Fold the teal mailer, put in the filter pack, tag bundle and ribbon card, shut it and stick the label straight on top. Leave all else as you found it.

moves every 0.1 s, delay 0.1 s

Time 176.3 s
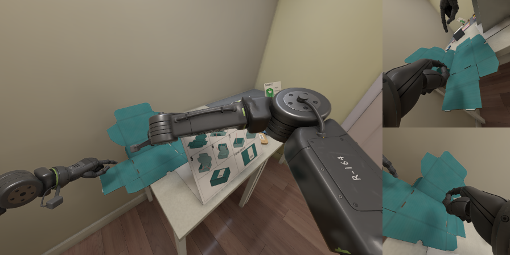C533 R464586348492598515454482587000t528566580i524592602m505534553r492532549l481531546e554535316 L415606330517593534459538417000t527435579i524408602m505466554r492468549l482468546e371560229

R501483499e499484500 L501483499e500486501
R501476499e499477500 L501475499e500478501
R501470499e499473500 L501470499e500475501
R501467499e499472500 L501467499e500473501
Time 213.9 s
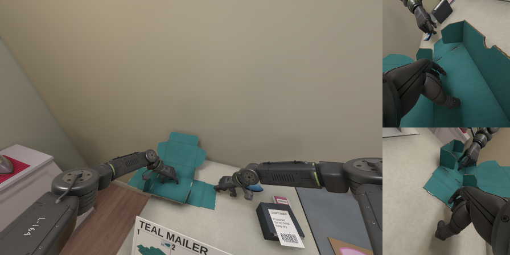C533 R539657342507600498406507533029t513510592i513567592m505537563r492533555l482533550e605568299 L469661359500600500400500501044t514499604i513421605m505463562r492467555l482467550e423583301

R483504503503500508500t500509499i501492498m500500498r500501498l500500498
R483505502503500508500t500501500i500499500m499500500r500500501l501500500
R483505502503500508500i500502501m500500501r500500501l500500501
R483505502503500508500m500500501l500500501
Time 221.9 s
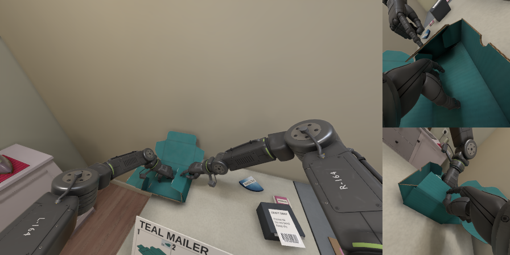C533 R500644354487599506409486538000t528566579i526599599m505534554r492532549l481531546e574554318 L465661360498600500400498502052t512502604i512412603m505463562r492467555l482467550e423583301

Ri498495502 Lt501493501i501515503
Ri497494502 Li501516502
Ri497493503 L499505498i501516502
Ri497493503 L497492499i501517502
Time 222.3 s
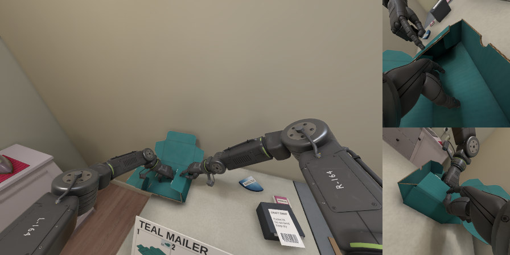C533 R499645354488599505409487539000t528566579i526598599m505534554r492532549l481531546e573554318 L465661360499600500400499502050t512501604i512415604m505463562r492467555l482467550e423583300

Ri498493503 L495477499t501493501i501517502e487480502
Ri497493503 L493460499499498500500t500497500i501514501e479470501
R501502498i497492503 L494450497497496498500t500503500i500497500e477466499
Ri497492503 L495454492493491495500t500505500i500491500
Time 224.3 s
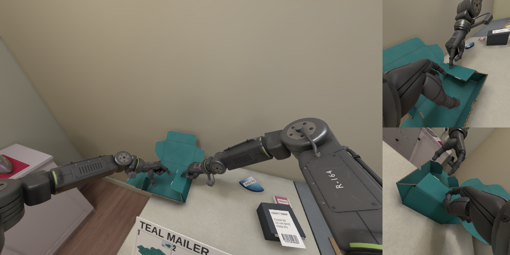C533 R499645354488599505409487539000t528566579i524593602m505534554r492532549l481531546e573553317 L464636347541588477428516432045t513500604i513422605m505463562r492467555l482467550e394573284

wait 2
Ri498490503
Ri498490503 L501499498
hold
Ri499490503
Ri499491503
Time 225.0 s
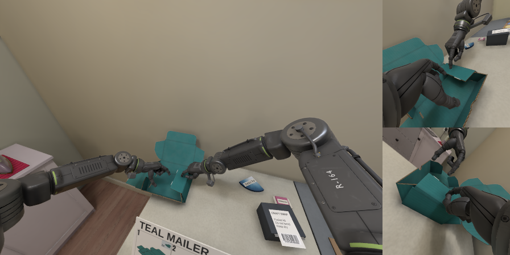C533 R499645354488599505409487539000t528566579i524591602m505534554r492532549l481531546e573553317 L464636347541588477428516432045t513500604i513422605m505463562r492467555l482467550e394573284

hold
Ri499492502
L502500497501497499500t500493500i500507500
Ri499492502 L506501493502490496500
L510502489504484494500t500494500i500507500
L512502487505480492500t500496500i500505500
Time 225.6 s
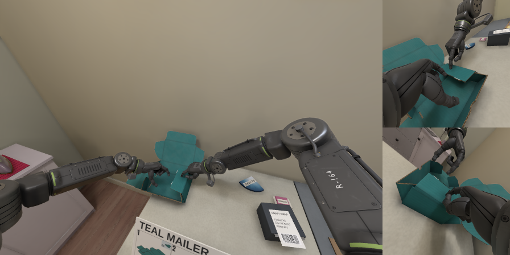C533 R499645354488599505409487539000t528566579i524591602m505534554r492532549l481531546e573553317 L464636346543588480431517430037t513495604i513427605m505463562r492467555l482467550e393573283

Ri499493502 L513501486505479492500t500485499i500515499m500500498r500499499l500500499
L513501486505479491500t500500501i500502500m500500501r500500501l500499500
L513500487505479491500t500502500i500496500m500500501r500500501l500500501
L513501486505480491500m500500501l500500501
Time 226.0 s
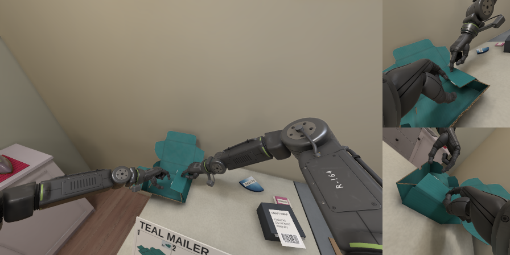C533 R499645354488599505409487539000t528566579i524591602m505534554r492532549l481531546e573553317 L469637342555584499454528416025t513488605i513436605m505463562r492466555l482467550e388573277

L513501486505480492500e500506498
L513502486505479492500t500501500e501511498
Ri500493503 L513502487505479492500
L513502486505479492500
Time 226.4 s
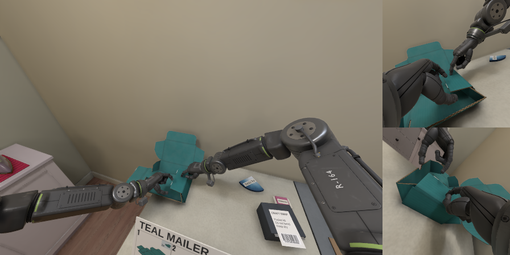C533 R499645354488599505409487539000t528566579i524591602m505534554r492532549l481531546e573553317 L473637339560578515476536410031t513491604i513431605m505463563r492466556l482467550e388574276

Ri500494502 L514507484507482492500
L515517480510488492500
L513524481514494492500
L508524487517498492500
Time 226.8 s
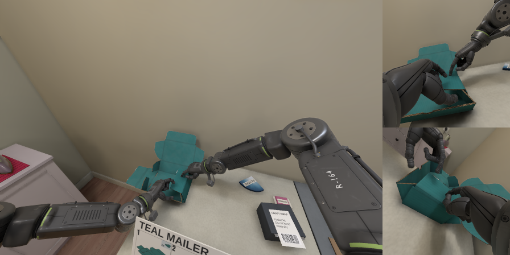C533 R499645354488599505409487539000t528566579i524592602m505534554r492532549l481531546e573553317 L478640335562571534499544410032t513491604i513430605m505463563r492466556l482467550e390583276

L505518496516500493500
L504511505512501495500
L504506511503500499500
L504504513494499503500
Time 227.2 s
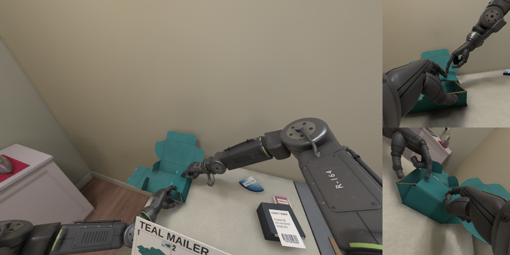C533 R499645354488599505409487539000t528566579i524592602m505534554r492532549l481531546e573553317 L480646333566558547504560420032t513491604i513430605m505463563r492466556l482467550e394595273

Ri499495502 L504503511490499504500
Lt500497500
L502501502496500502500t499496500
Li499503500
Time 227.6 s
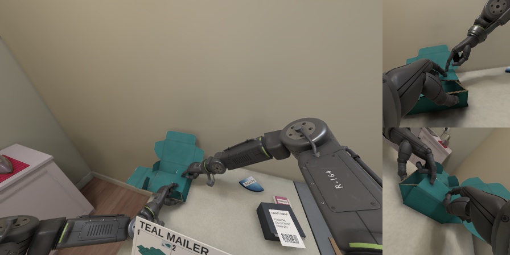C533 R499645354489599505409487539000t528566579i523591603m505534554r492532549l481531546e572553318 L481648336565563543503554416035t513494604i514429605m505463563r492466556l482467550e395594275

Lt500491500i500509500m500500499r500500499l500500499
Ri501496501 Lt500491500m500500497r500500498l501500498
Lr500500497
Lm500500497l500500498
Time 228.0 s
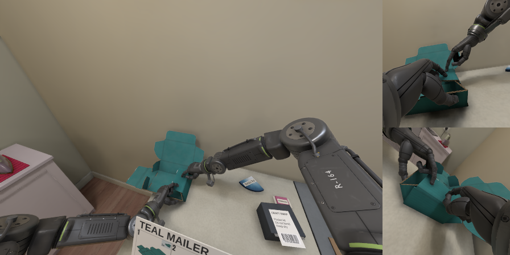C533 R499645354489599505409488539000t528566579i523591603m505534554r492532549l481531546e572553318 L481647337564564542503553415034t513493604i514430605m505463561r492466555l482467549e395594275

Ri501497500 Lm500500497r500500498l500500498
hold
Ri501498500 Lm500500498r500499498l500499498
hold
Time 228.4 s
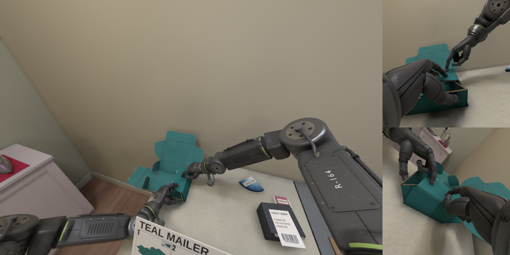C533 R499645354489599505409488539000t528566579i524591602m505534554r492532549l481531546e572553318 L481647337564564542503553415032t513491605i514430605m505463558r492467552l482467547e395594275

Lm500500498r500499498
Lt500495500i500506500l500499499
Ri500498501 Lt499497500i499505500
Lt499498500i499504500m500500501r499500500
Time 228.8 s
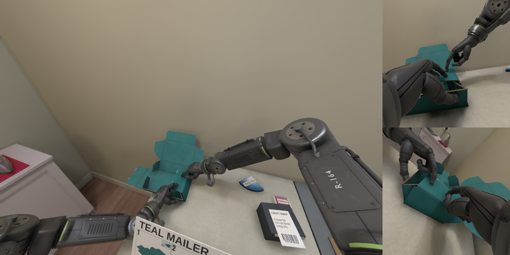C533 R500645354489599505409488539000t528566579i524591602m505534554r492532549l481531546e572553318 L481647337564564543503553415031t513491605i514430605m505463555r492465550l482466545e395594275

Lt499499500i499503500m500500502r499500501l500501501
Li500502500m500500503r500500502l500501502
R502499499500500500500 Lt500499500r500500502
R510492500500501502500e519506494 Lt500498500i500504500
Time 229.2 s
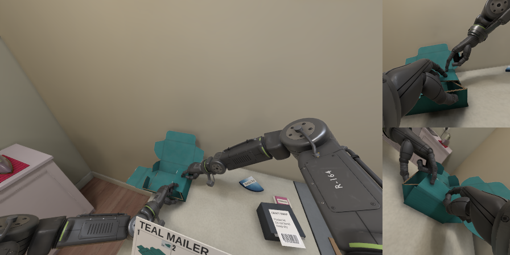C533 R500645354489599505409488539000t528566579i524591602m505534554r492532549l481531546e572553318 L481647337564564543503553415032t513491605i513430605m505463557r491466551l482466546e395594275

R521487501501501505500e540517486 Lt500497500
R537492500502502511500i500501500e570549467 Lt500496500i499505500
R551505502503503517500e580582448 Lm500500499r500500499l501500499
R556523513503503519500i500502499e562603440
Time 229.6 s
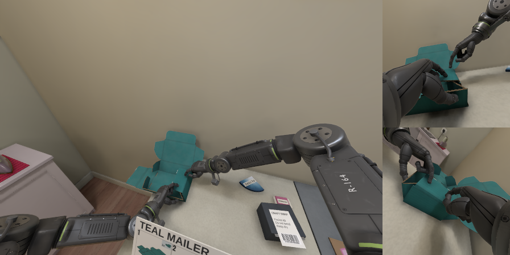C533 R505643354484599505410483540000t528566579i524590603m505534554r492532549l481531546e584558314 L482647337564564542503553415032t513491605i514430605m505463558r492466552l482466547e395594275

R551536525502501519500e526602447
R536545534501499519500e487589468 Lt500497500e502498503
R519547538501497518500e457573489
R500540536501497514500e440552506 Li500504500
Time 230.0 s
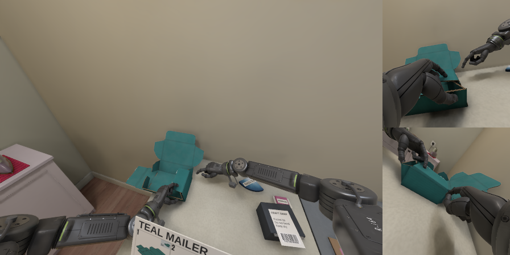C533 R519652362463593507416464540000t528566579i524592602m505534554r492532549l481531546e597590298 L481647337564564542503553415031t512491605i513430605m505463557r492466551l482466546e394593276

R483530530501498509500e434535515 Lt501498500
R471517520500499505500 Lt500499500i499503500m500500501l500500501
R466508511 Lr500500501
R474502505
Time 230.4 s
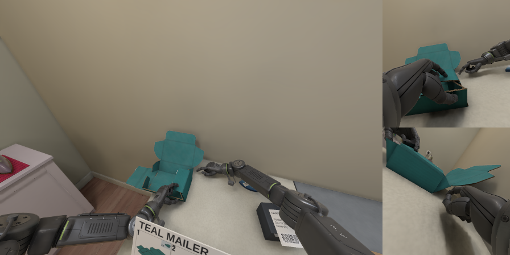C533 R517663372451587506420452537000t528566579i524592602m505534554r492532549l481531546e578605300 L481647337564564542503553415031t513491605i514431605m505463558r492466551l482466546e395593276

Lm500500501
Lt500498500i500504500
Lt500497500i500505500m500500499
Lr500500499l500500499
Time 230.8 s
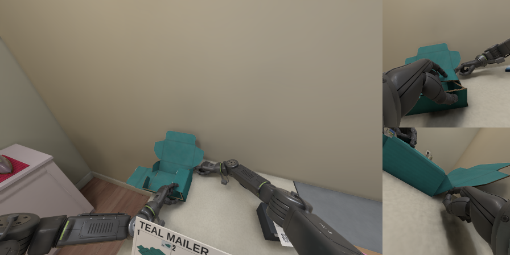C533 R510664374450587506421452537000t528566579i524592602m505534554r492532549l481531546e572606302 L481647337564564542503553415031t513491605i513431605m505463559r492466552l482466547e395593276

hold
hold
R499498497
R498496494
R498495492 Li499504500
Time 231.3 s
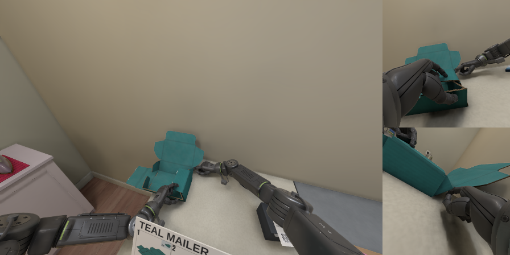C533 R510663373450587506421452537000t528566579i524592602m505534554r492532549l481531546e572606301 L481647337564564542503553415031t513491605i514431606m505463558r492466551l482466546e395593276

R498495491i500500501 L500501500t500498500i499503500
R498496491 L501501501500501500500t500499500i499502500l501500501
R497496492i501500500 L501501503501503500500i499501500m500500501r500500501
R498497494i501501499 L502501504501504500500t500500499m500500502
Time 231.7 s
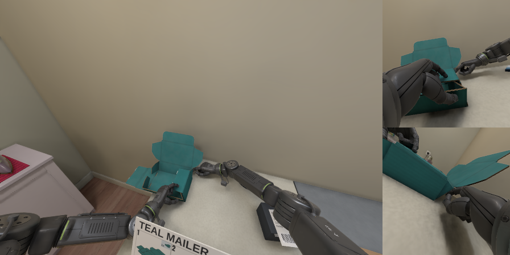C533 R509662371451587506421452538000t528566579i523592603m505534554r492532549l481531546e576606300 L482648337564564542502553415031t513491605i513432606m505463558r492466551l482466547e395593276

R498497494 L503501505502505500500i500499500r500500502l500500501
R498497494i502501499 L503501505502504500500
R498496494 L503501505502504500500t500499501m500500501l500501501
R498496494i503501500 L503501504501504500500m500500501r500500501
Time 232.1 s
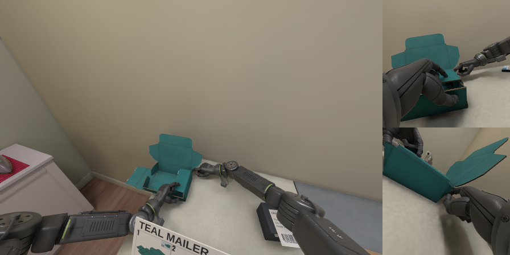C533 R509661369451587506421452538000t528566579i523591602m505534554r492532549l481531546e578606299 L483648338567563540498555417033t513492604i514431606m505463560r492466553l482466548e396593276

R498496494i502501500 L503501505501505500500t500497501i499502500
R498497494i502501500 L503500505501505500500t500492500i499505500r500500499
R498497494i502501499 L503500505501504500500t500491499i500507499m500500498l500499499
Ri502502499 L502500503501503500500t500491499r500500498
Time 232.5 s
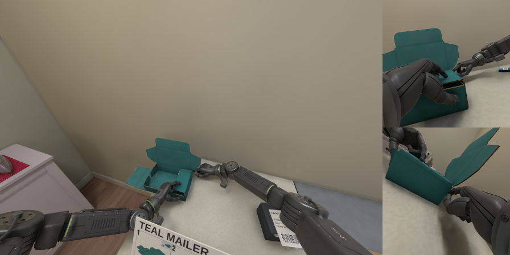C533 R508660368451587506421452538000t528566579i524592602m505534554r492532549l481531546e580606298 L483648340569562537493556418031t513491605i513433606m505463560r492466553l482467548e396593277

Li500506499m500500498l500499499
Li500504500m500500498r500499498l500500498
Li500503500m500500498l500500498
Lt500495500i500501500r500499498
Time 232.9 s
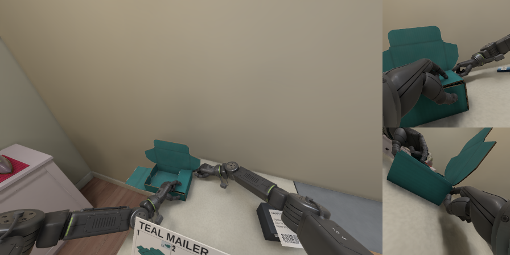C533 R508660367450587506421452538000t528566579i524592602m505534554r492532549l481531546e581606297 L484648340570562536492557418027t513489604i513436605m505463557r492465551l482466546e397593278

Lt499498500i500499500r500500499
Lt499499500m500500501r500500501l500500501
Lt499500500i499499500r500501502
Li499499500m500500502l500501502
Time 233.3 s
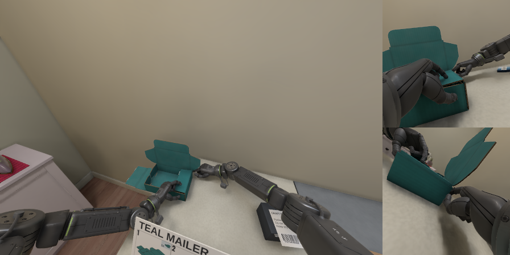C533 R508660367450587506421452538000t528566579i524592602m505534554r492532549l481531546e581606297 L484648340570562536492557418027t513489604i513435605m505463557r492465551l482466546e397593278

Lt500501500m500500502r500500502
Li500499500m500500502
Ll500500502
Lm500500501r500500501
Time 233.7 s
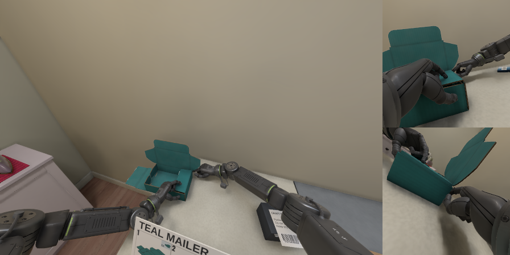C533 R508660367450587506421452538000t528566579i524592602m505534554r492532549l481531546e581606297 L484648340569562536492557418029t512490604i513434605m505463559r492465553l482467547e397593278

Ri503501500 Lm500500501
Lr500501501
L501501501496498501500m500500501
L501502503491495503500
L501503504486493505500m500500501
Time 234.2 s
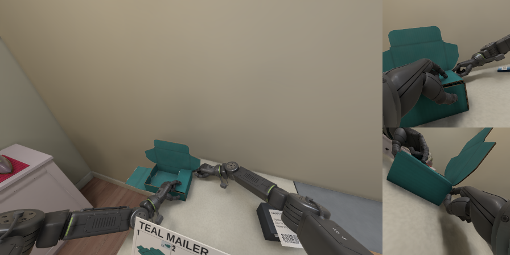C533 R508660367450587506421452538000t528566579i524593602m505534554r492532549l481531546e581606297 L484648341569563536492556418029t512490604i513433605m505463560r492466554l482467548e397593278

L501503504484493506500
L500504503482494506500i499500500
L500504502482495506500
Ri502500499 L500505502481496505500
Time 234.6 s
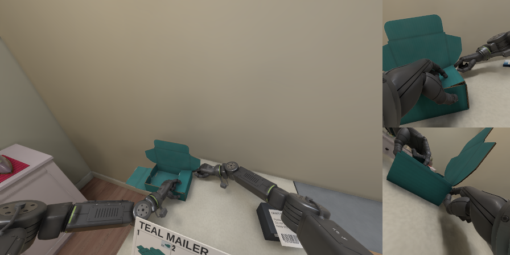C533 R508660367450587506421452538000t528566579i524593602m505534554r492532549l481531546e581606298 L484649342562572530496541409030t513491604i513433605m505463561r492466554l482467548e397588282

L500506502482497505500
Ri502501499 L500505502486499503500
L500504501492500502500
hold
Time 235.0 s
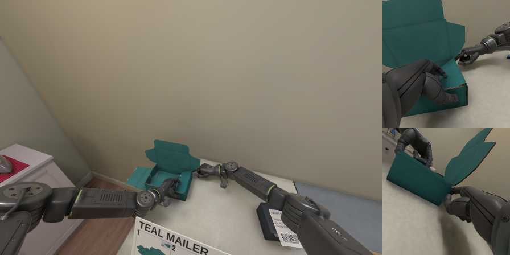C533 R508660367450587506421452538000t528566579i524592602m505534554r492532549l481531546e581606298 L483650343557580517498522402030t513491604i513432605m505463561r492466554l483467548e400580288

L500502499499500500500r500500501
hold
hold
R503499505502500498500i502500500
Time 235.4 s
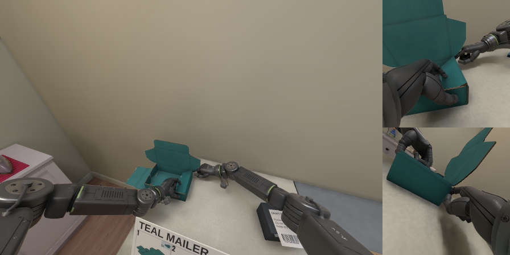C533 R508660367450587506421452538000t528566579i525593602m505534554r492532549l481531546e581606297 L483650343557581515498519402031t513492604i513433605m505463561r492466555l482467549e401578289

R509499512503501497500
R524497510505503495500
R539496500506505495500i499500500
R541496480507505495500e546493475
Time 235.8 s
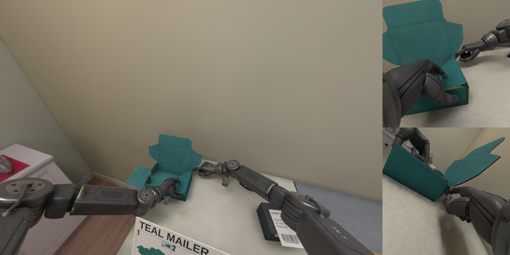C533 R513660370454588510420454538000t528566579i526593602m505534554r492532549l481531546e581605298 L484650343557581515498519402032t513492604i513432605m505463561r492466555l482467549e401578289

R532497461508503497500i498499500e550493467
R512489452505501495500
R494476452501498493500
R473465466496497490500
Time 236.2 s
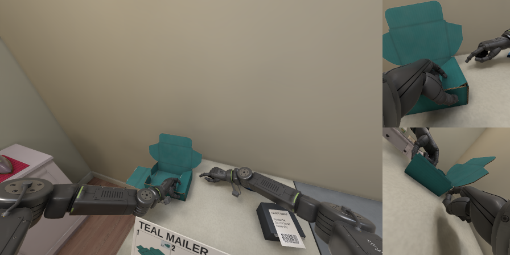C533 R522658359459590518418455537000t528566579i524592602m505534554r492532549l481531546e597602289 L483650343557581515498519402032t513492604i512432605m505463561r492466555l482467549e400578289

R458461481493497487500
R450460493492498485500
R450460499493499484500
R464469500495499488500
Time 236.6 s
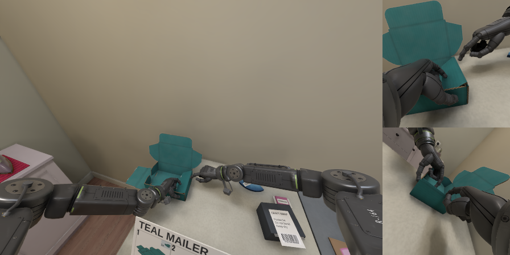C533 R509646352473596511412470537000t528566579i524592602m505534554r492532549l481531546e599580301 L483650343557581514498519402032t513492604i512432605m505463561r492466555l482467549e401579289

R481482499497500493500
hold
hold
hold
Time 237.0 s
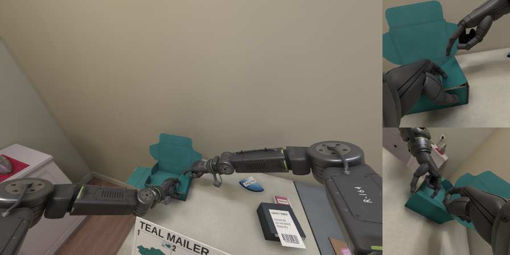C533 R503639352481598508410479537000t528566579i524592602m505534554r492532549l481531546e590565310 L483650343557581515498519402032t513492604i512432605m505463561r492466555l482467549e401579289

hold
hold
R499500499
R499500499
hold
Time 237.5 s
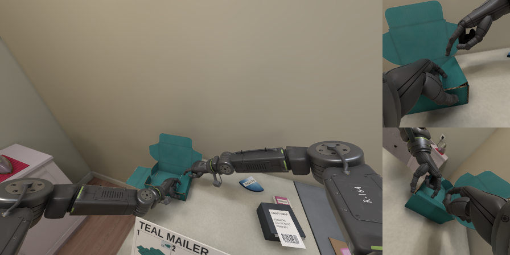C533 R503640352481598508410479537000t528566579i524592602m505534554r492532549l481531546e590565310 L483650343557581515498519402032t513492604i512431605m505463561r492466555l482467549e401579289

R499499498
hold
hold
hold
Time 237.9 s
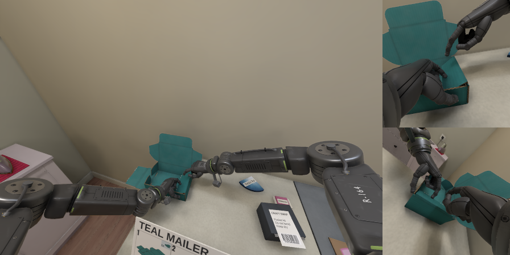C533 R502640352481598508410479537000t528566579i524592602m505534554r492532549l481531546e589565310 L483650343557581515498519402032t513492604i512431605m505463561r492466555l482467549e401579289

Rt500499501
Rt499490511i497500501m500500501
Rt496469523i493499502m500501504r500500502
Rt491447525i492497502m500502506r500501504l501501502
Rt489439513i493497501m500501505r500502505l501501503
Rt489453502i495498501m500501504r500502504l501501503
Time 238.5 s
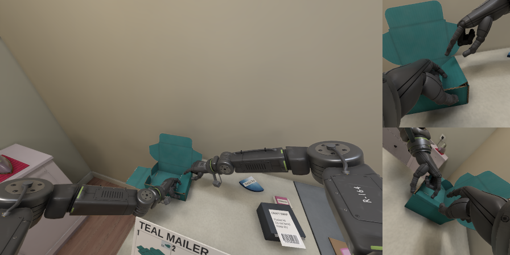C533 R502640352481598508410479537013t524537602i518591603m505535557r492532551l482531546e589565310 L483650343557581515498519402032t513492604i512431605m505463561r492466555l482467549e401579289

Rt493473496m500501503r500500501l500500501
Rt496489497r500500501l500501501
Rm500501501
R498500499t499507501i499496501
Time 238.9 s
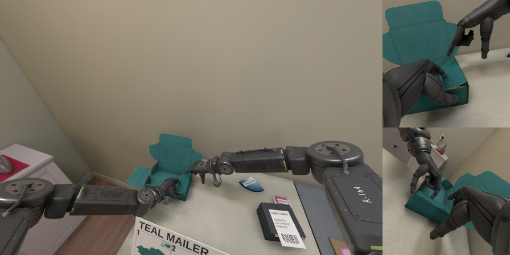C533 R502640352481598508410479537058t513491604i513588604m505536562r492533554l482532549e589565310 L483650343557581515498519402032t513492604i512431605m505463561r492466555l482467549e401579289

R494502500500499499500t500513501i500491501
R490504502500498499500t500515501i500488501
R487505503500497499500t500507500i500492499
R487505504500496499500t500505500
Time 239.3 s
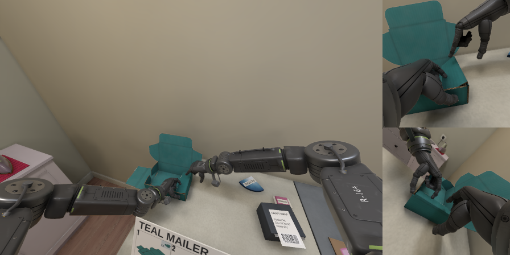C533 R500641352481598507409480536039t513504605i513575607m505536562r492533555l482533550e586566312 L483650343557581515498519402032t513492604i512431605m505463561r492466555l482467549e401579289

R489505503t500506500i500504500
R490507502500497500500t501516499i501491500m500500499r500501499l500500499
R492509501500499501500t500502500i500496500m501500500r500501500l500500501
R494511501t501511499i501484498m500500499r500500499l500500499
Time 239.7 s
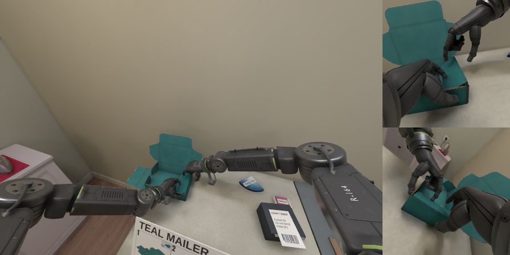C533 R497642354482598507408481533031t513511605i513573606m505536562r492534555l482533549e584568313 L484651342557581515498519402032t513492604i512431605m505463561r492466555l482467549e401579289

R495511501501501502500t499492500i499503499m500500501r500500501l500500501
R495511500e492508502
R494510500501501500500e489504504
R493509500499501497500t500496500i500503500e484499507
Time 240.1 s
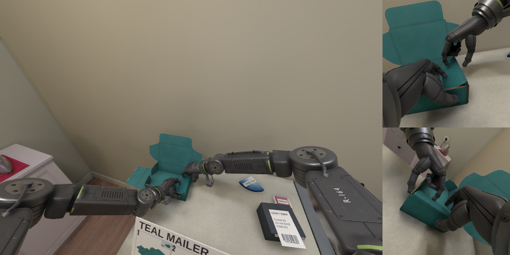C533 R495646354480598507408479533029t512511604i513569605m505536562r492534555l482533550e582572313 L483651342557581515498519402032t513492604i512431605m505463561r492466555l482467549e401579289

R492507501498501495500e482495508
R492506501497501492500
R492505502497501491500
R493505501497501491500
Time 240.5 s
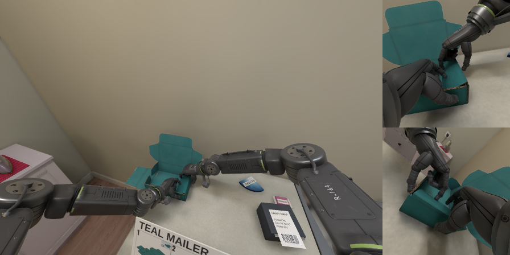C533 R492649355485599505407484534034t512507604i512571605m505536563r492534555l482533550e576571315 L484651343557581515498519402032t513492604i512431605m505463561r492466555l482467549e401579289

hold
hold
R500499499
hold
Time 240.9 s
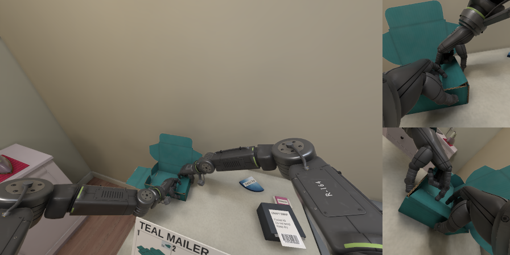C533 R491651355493600503407492535034t512507604i512571605m505536563r492534555l482533550e571569317 L484651342557581515498519402032t513492604i512431605m505463561r492466555l482467549e401579289

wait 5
R502500498500500499500t500505500i500495500
R504501498499499498500t500506500
R504501498i500495500
R504501498500500499500t500504500i500499500 L500497499501500500500
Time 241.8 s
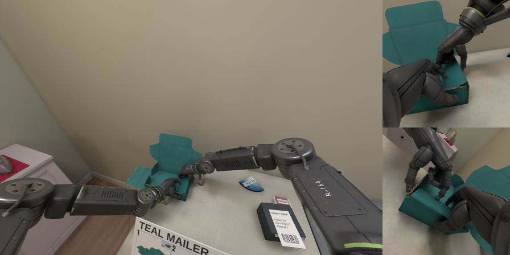C533 R491651355494600503407493535030t512510604i512568605m505536563r492534555l482533550e571569317 L484651342557581515498519402032t513492604i512431605m505463561r492466555l482467549e401579289

R504501498500501499500t500504500 L497484498508501498500
R504501497t501500500 L494471497515502497500
R504501497499501498500t501506499i501490499m500500499r500500499l500500499 L491468499516506499500t500499500i500498500m500500501r500500501l500500501
R503502497499502497500m500500498r500500498l501500498 L490474502513511502500
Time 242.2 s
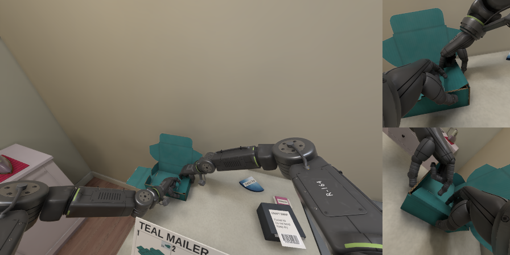C533 R492651355495600502407495535027t513513604i512570605m505536563r492534555l482533550e571568317 L483647342558579519497526403031t512492604i512433605m505463561r492466555l482467549e398579286

R504502497499502497500 L490485507507516507500m500500501
R504502498499503496500t500506500m500500498 L490494509503518511500
R505503497498503496500r500500499 L490498511501519513500
R505503497498503496500l500500499 L491499510501520514500
